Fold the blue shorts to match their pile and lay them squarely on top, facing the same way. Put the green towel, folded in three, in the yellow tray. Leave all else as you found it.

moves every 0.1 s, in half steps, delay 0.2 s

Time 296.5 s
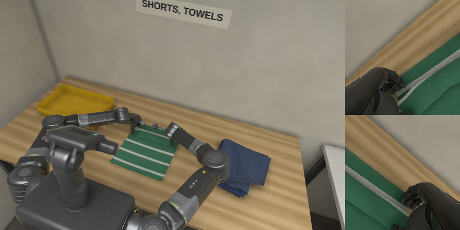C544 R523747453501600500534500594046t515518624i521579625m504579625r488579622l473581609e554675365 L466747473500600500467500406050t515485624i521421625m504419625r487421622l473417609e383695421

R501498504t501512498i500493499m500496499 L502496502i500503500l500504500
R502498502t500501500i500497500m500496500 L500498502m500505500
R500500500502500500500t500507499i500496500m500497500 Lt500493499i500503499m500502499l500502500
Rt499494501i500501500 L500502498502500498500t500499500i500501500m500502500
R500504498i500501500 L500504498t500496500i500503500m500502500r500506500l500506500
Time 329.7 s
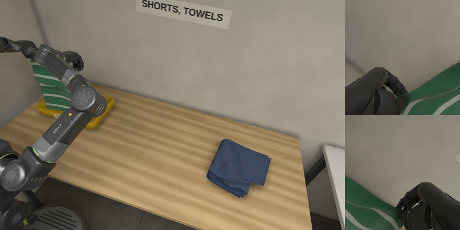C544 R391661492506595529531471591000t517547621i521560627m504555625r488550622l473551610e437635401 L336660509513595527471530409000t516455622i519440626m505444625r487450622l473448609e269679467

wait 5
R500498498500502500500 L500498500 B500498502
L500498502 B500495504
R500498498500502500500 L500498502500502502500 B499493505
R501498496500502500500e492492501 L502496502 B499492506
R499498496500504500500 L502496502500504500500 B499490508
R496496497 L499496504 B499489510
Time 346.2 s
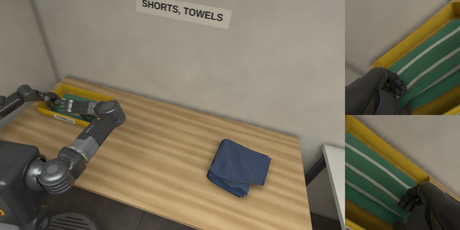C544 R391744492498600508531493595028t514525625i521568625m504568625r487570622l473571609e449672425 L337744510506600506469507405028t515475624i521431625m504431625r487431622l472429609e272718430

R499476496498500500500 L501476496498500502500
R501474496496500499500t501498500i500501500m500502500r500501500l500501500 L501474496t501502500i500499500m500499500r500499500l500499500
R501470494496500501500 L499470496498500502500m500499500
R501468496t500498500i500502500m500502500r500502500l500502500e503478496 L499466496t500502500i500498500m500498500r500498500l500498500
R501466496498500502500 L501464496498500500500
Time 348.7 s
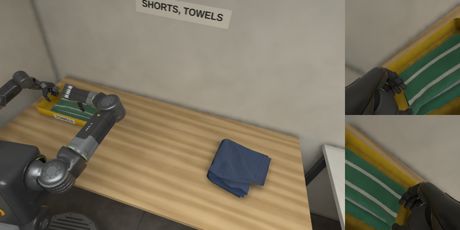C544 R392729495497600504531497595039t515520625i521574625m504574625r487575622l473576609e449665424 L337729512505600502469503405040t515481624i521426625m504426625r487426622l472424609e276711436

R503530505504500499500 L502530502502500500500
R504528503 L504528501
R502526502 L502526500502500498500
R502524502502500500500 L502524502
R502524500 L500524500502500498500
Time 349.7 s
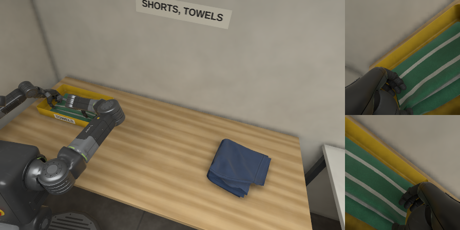C544 R393744497498600507531494595038t515520625i521573625m504574625r487574622l473576609e448673425 L338743514506600505469506405038t515480624i521427625m504426625r487426622l472424609e275717433

R500512498 L502512498
R500512498 L500512498
R500510498 L500510498
R500508498 L500508498
R500506498 L500506498
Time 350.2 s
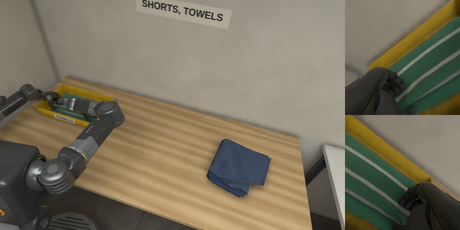C544 R393747497499600508531493595038t515520625i521573625m504574625r487574622l473576609e447674426 L338747514506600505469507405038t515480624i521427625m504426625r487426622l472424609e275718432

R500506498 L500506498
R502504498m501500500
hold
hold
hold
R502500500t500504499i500499500r500495500l500496500 L502500500t500499500r500504500l500504500
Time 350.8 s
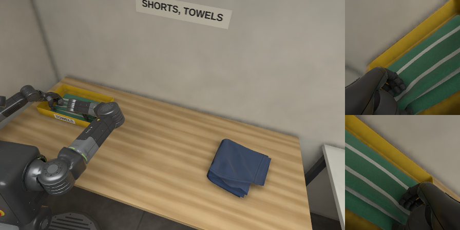C544 R393748497499600508531493595038t515520625i521573625m504573625r487574622l473576609e447676426 L338748514506600506469507405038t515480624i521427625m504426625r487426622l472424609e275719431

R502500502t501513497i500494499m500497499l500495500e496496501 L502500502t501489498i500505499m500503499r500506500l500506500
R501500504t502526493i499487498m500494499r500496499 L502500502t502475493i499512497m500507498
R502500502t504534487i499481495m500490498r500497499l500497500 L504500503t504464486i499519495m500510497r500503500l500503500
R502502502t503528488i499482495m500490498r500496500l500496500 L504500503t503470487i499518495m500510498r500503500l500503500
R502500502t502516492i500486495m500491498r500494500l500494500 L504498503t502483492i500513496m501508498r500504500l500505500
R502500502t501513494i500487496m500494499r500495500l500494500 L502500502t501485493i500514496m501507499r500505500l501505500
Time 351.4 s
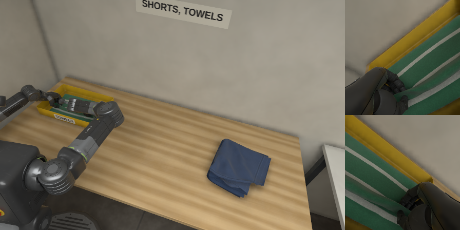C544 R393748498499600508531493595003t517546618i520562623m504565623r487568621l473570609e446675426 L338748515506600506469507405003t517454617i520438623m504435623r487432622l472430609e276718432

R504500503t501512495r500496500 L501500504t501486494i500515496r500505500l501505500
R504500503m500496499r500497500l500497500 L501500504502500498500i500516496m500506500r500505500l500504500
R504500503i500486496m500495499r500497500l500497500 L503500505l500504500
R501500504t501513495 L502500502500498500500i499516495m500506499r500504500l500504500
R501500504t501517492i499483494m500494498r500498500 L502500502t500485494
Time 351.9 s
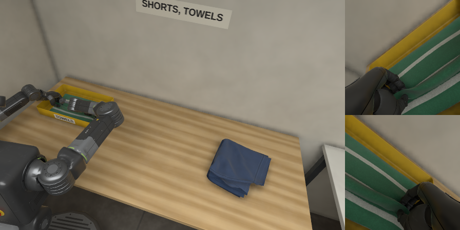C544 R393748499499600508531493595000t517546619i521562624m504561623r487560621l473562609e446675426 L339748516507600507469508405000t518454619i521438625m504441623r487440622l472438609e277718432

R503500505t502520490i499481493m500493498r500498500l500498500 L501500504r500503500l500502500
Rt501518491i499482494r500498500 L501500504t500486494l500502500
Rt501517492 Lt500488495i500515495r500502500
R502500500t501516492i498483494r500498500l500498500 Lt500490496i500514496m500504499
Rt501517492i498482494m501493498 Lt500487495i499516495m500505499l500501500
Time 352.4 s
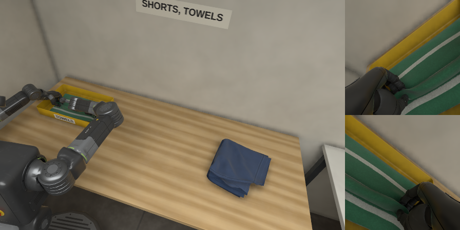C544 R394748500499600508531493595000t518547619i522562625m504559624r487558621l473559609e446676426 L339748517506600506469508405000t518453620i521438625m504442624r487443622l472442609e278718433

Rr500498500 Lt500484493i499518494m500506498r500502499
R502500500t502521489i499479492m501492497l500499500 L502500500t501481490i499519492m500507497l500502500
Rt502522488r500498500l500498500 Li499520492m500508497r500502500
Rt502521489m500492497 Lt500482491i498519493
Rt502523487i500478491m500491496 Lt501478488i498521491
Rt503525486i500477490 Lt501475486i498524490m501509496r501501500l500501500
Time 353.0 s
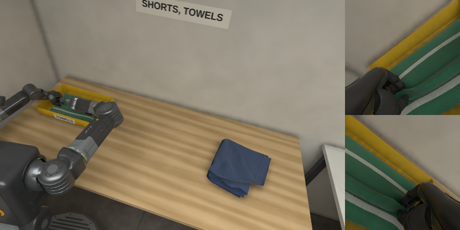C544 R394748501499600508531493595000t517546620i520562626m504558624r487555622l473557609e446676426 L339748518506600506470508405000t519454620i522439626m504443624r487446622l472444609e278718433

Rt503526485m501490496 Lt502474485
Ri498476490 Li500525490r500501500
Rr500499500 Lt503474485m501509496r500501500
Rt501526485l500499500 Ll500501500
Rm500490496r500499500 Lm501510496r500501500
hold
Rt501527485i495476490r500499500 Li502526489
Rt501527484m501490495l500499500 Lt504473484
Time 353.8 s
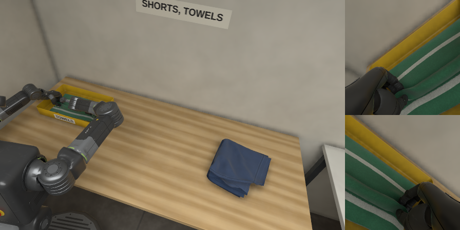C544 R394748501499600508531493595000t519547620i524561626m504557625r487554622l473555609e446676426 L340748518506600506469508405000t516453620i517438626m503444624r488447622l472446609e278718433

Lr500501499
Ri490479491m501489495r500499500 Ll500501500
R500500498 L500500498i494525489r500501500
R500496498 L500498498
R500494500502500500500t500528484l500499500 L500494500
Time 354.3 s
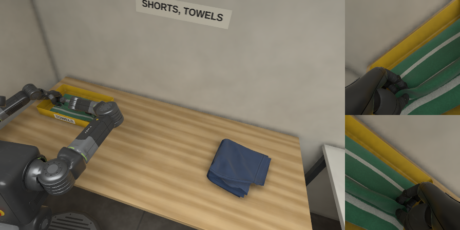C544 R394748501499600508531493595000t520547621i531558625m505556625r487552622l473554609e446676426 L339748518506600506469508405000t520452620i526439626m503445625r487448621l472447609e278718433

R502490502r500499500 L501488504
R502486502 L501484506
R503480505t500528483i489479491 L503482507i501527489
R503478507i489478491m500489495 L505480507
R504476509 L506476511m502509496
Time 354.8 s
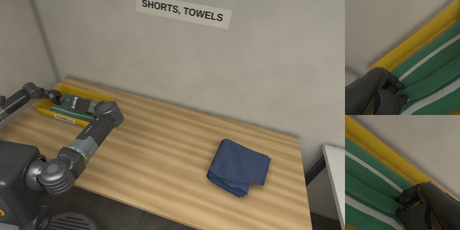C544 R394746502499600509531492595000t520547621i531558626m505556625r487551622l473553609e446675426 L339746519506600506470508405000t517452620i519438626m503446624r487449622l472447609e279717434

R504476509i493476489m500489495r500499500l500499500 L506474513502498500500r500501500
R506474513502498500500i501472488 L505472515502498498500
R507472519504498499500e494484501 L507470518504500499500
R510468524504500499500t504528484 L508468522
R510466524504502499500 L510466524504500499500
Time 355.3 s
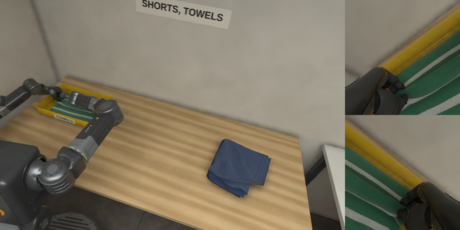C544 R395740505499600510530491595000t517549621i520562627m503556625r487550622l473552609e446672426 L341740523507600507470509405000t517452620i520438627m503446624r487449622l472447609e282713437

R510466524504502499500 L510464524504500499500
R508464524506500499500t504527483 L510464524506500499500
R510462524506500499500 L510462524506500499500
R510462524507500497500 L508462524509498497500
R508462524509500497500 L510460524509498497500
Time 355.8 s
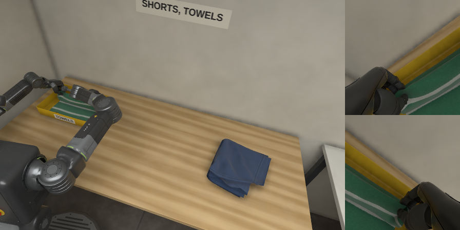C544 R397733512500599513531488594000t517549621i520563627m503556625r487550622l473552609e444669426 L343733529508599510470512405000t517452620i520438627m503446624r487449622l472447609e286709440

R508462522509500497500 L508462524507500497500
R508462522507500497500 L508462522507500497500
R509464520506500499500e487484504 L507464518507500497500
R507466518506500499500e489486502 L507466518506500499500
R507466516506502499500 L505466515506500499500
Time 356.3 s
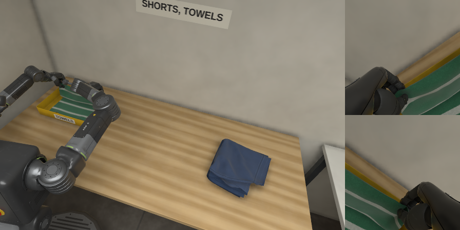C544 R399723519502598519530481593000t517549621i520563627m503556625r487550622l473552609e443666427 L345723536510598516471519406000t517452620i520438627m503446624r487450622l472447609e291704443

R506468513504500499500 L506470513
R506472513504500499500 L506472511504498499500
R504476511504500499500 L506474511504498499500
R503478509 L504476509504500499500
R503480507502500498500 L503478507
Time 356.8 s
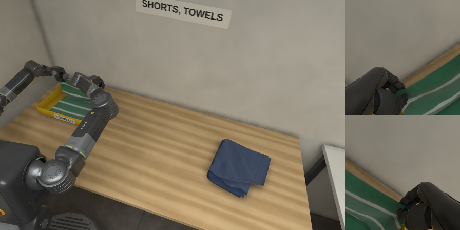C544 R401715524503597523530477592000t517549621i520563627m503556625r487550622l473552609e441663427 L347715541511597521471523407000t517452620i520438627m503446624r487450622l472447609e295699446

R503482505 L503484505502500500500
R504488503502500500500 L502490502
hold
hold
hold
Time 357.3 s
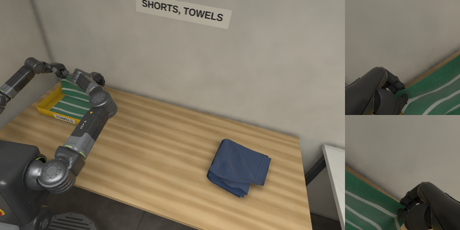C544 R402712526504597525530475592000t517549621i520563627m502556625r487550622l473552609e440662427 L347712543511597522471525407000t517452620i520438627m503446624r487450622l472447609e296696446

R501498496
hold
hold
L499498496
hold
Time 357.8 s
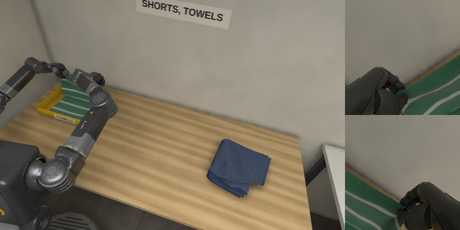C544 R402712526504597525530475592000t517549621i520563627m502556625r487550622l473552609e440662427 L347712543511597522471525407000t517452620i520438627m503446624r487450622l472447609e296696446

hold
hold
hold
hold
R500504498 L500502498502500498500
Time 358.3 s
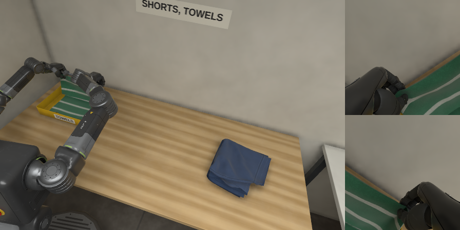C544 R402712526504597525530475592000t517549621i520563627m502556625r487550622l473552609e440662427 L347712543511597522471525407000t517452620i520438627m503445624r487450622l472447609e296697446

R500510498502500498500 L502508498
R500514498504500499500 L500512498502500498500
R500512498 L500512498
R501512496m502488494 L499512496502500500500
R501512494 L501512496
R499512492 L499512494
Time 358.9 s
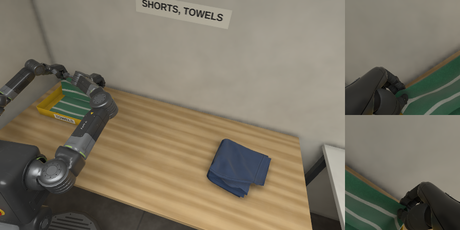C544 R402714526504596527530473592000t517549621i520563627m502556625r487550622l473552609e441664427 L347714543512596524472526408000t517452620i520438627m503445624r487450622l472447609e295699446

R498510489 L498510489
R495510485 L495510483
R496510479e502496500 L494510479
R494510475 L494510477e477512492
R494508475 L494510475
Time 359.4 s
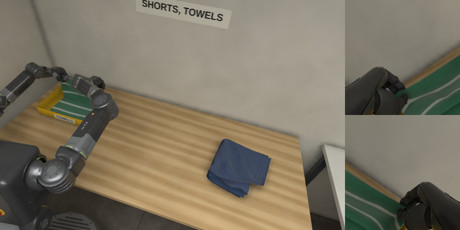C544 R401718524504596527530473592000t517549621i520563627m503556625r487550622l473552609e442665427 L347718542512596524471527408000t517452620i520438627m503445624r487450622l472447609e293702444

R494510475 L492510474
R494510475498500500500 L492510474498500500500
R492510474496500501500 L492510474498500502500
R492512474 L494508475498500502500
R494514477498500502500 L494512475496500501500
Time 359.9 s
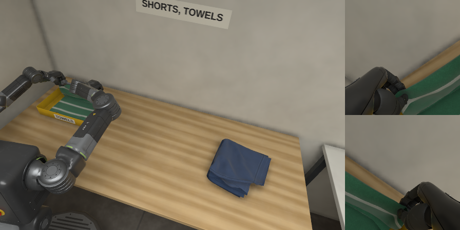C544 R399721518504596526530473592000t517549621i520563627m503556625r487550622l473552609e444664426 L345721536512596524472526408000t517452620i520438627m503445624r487450622l472447609e287706442

R496516477496500501500 L494514477
R494516477 L494518479496500501500
R494518477498500502500 L494520479
R494520479496500501500 L494518479496500501500
R496520479 L494520477
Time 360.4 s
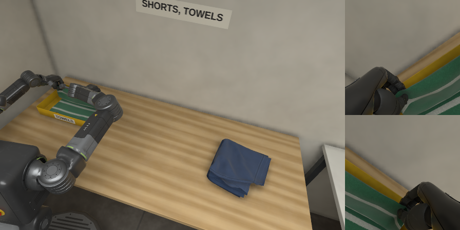C544 R397726512503597523530477592000t517549621i520563627m503556625r487550622l473552609e446666425 L343726529511597521471523407000t517452620i520438627m503445624r487450622l472447609e282710439

R494520479e498504502 L496518479498500502500
R496520479498500502500 L496520479498500502500
R494518479496500501500 L496518479496500501500
R496520477 L494520479
R494518477498500500500 L494518477
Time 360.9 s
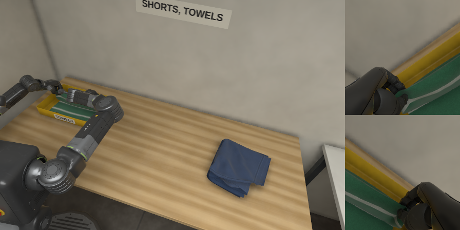C544 R396731507502598521530479593000t517549621i520563627m503556625r487550622l473552609e447667425 L341731525510598519471521407000t517452620i520438627m503445624r487450622l472447609e279713436

R494518477498500502500 L494518477498500500500
R496518479498500502500 L494516479
R496518479 L496516479498500502500
R495516481498500500500 L495516481498500502500
R495512483 L495514483
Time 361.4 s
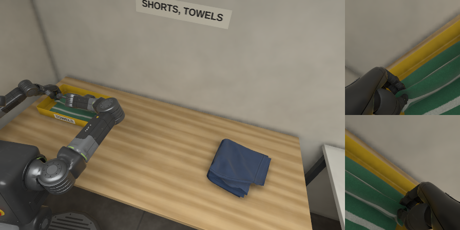C544 R394737502502598518531482593000t517549621i520563627m503556625r487550622l473552609e448670425 L339737519510598516471519406000t517452620i520438627m503445624r487450622l472447609e276716433

R497512485498500502500 L497510485498500500500
R497510485 L497510485
R499510486e500500500 L499510486498500502500
R499510486498500500500 L499508486
R498508487 L498508487
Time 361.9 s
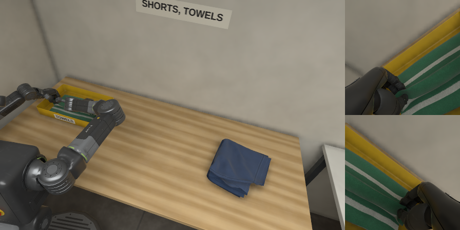C544 R393741498501599517531484594000t517549621i520563627m503556625r487550622l473552609e448672425 L338741515509599515471517406000t517452620i520438627m503445624r487449622l472447609e273718430

R496506489 L496508489498500500500t503473484
hold
R501500496
Li500528488m501510495
hold
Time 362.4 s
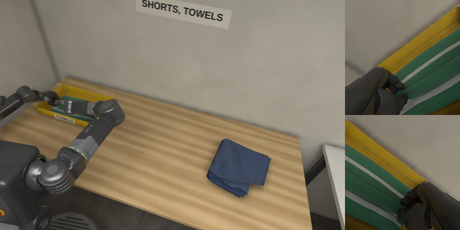C544 R392743495501599516531485594000t517549621i520563627m503556625r487550622l473552609e448672425 L337743513509599513471515406000t517452620i520438627m503445625r487449622l472447609e272720429

Ll500501500
hold
R501500496500500502500 L501500496
R499504494498500502500 L501504494500500502500
R499506492 L499506492498500502500
R499506492 L499504492
R499504494498500500500 L499504494
R499500496498500502500 L499500496498500502500
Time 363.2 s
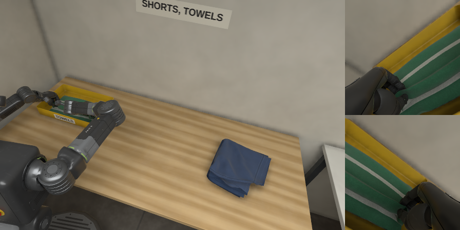C544 R392744495501599515531486594000t517549621i520563627m503556625r487550622l473552609e448673425 L337744512508599512470514406000t517452620i520438627m503445625r487449622l472448609e272720429

R500498498t503524486i499473489m502489495 Lt502476487i500526490m502509496l500499500
R502498498498500502500t501511495i500481493m502494497r500503500l499503500 Lt500489495i500518494m501505498r500497500l500497500
Rt498493502i498492497m501500499r500507500l499506500 L502498498498500500500t499507502i502507498m501498500r500493500l501494500
Rt496487503i497496498m500502499r500508500l500506500 L502498498t498513503i503504498m501496500r500492500l500494500
Rt496483504i498497498m500504500r500507500l500507500 Lt496515503i501503498m501495500r500493500l500493500
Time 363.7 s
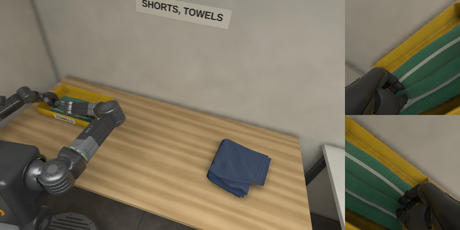C544 R391745494500599513531488594000t519549621i525562627m504556626r487551622l473553609e448673425 L337745511508599511470513405000t517452621i518437627m503445625r487449622l472447609e272720429

R500498498498500500500t497486502i498498498m501504500l500505500 L500498498498500502500t496512502m501496500l500495500
Ri499502499m501504500r500504500l500505500 Lt498508501i500498500m500496500r500496500l500495500
R500498498498500502500t500498500i500503500m500502500 Lt500502500i500498500m500498500r500498500
R502498498t501500500i500504501m500502500r500503500l500503500 L500498498498500502500t501500500i500496500m500498500r500497500l500497500
R502496498498500502500l500502500 Ll500498500
